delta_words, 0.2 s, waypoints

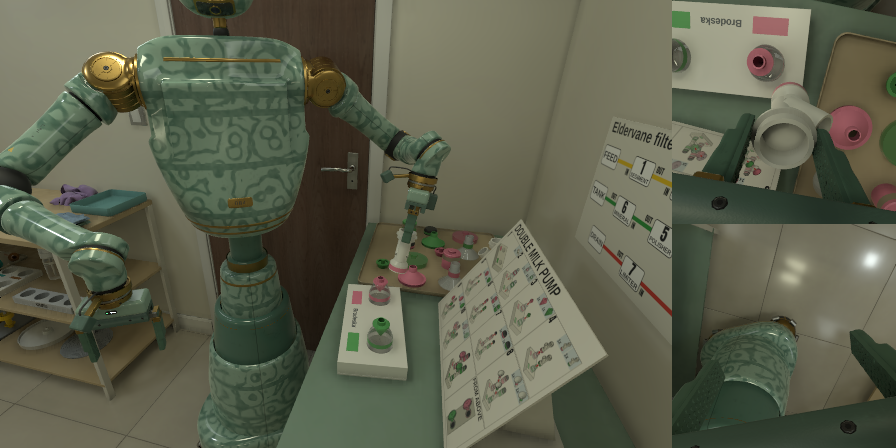R -412 503 522, 0 100 0, -96 0 -27, 110. L 179 367 768, -19 98 -10, 24 15 96, 51. Base. Camera 1366, 0 40 91, 100 0 0

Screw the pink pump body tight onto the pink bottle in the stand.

R near 1 tipaway 0 L left 48 up 18 near 51 tipaway 7 ccw 8 tipright 9 close 10 B500500500
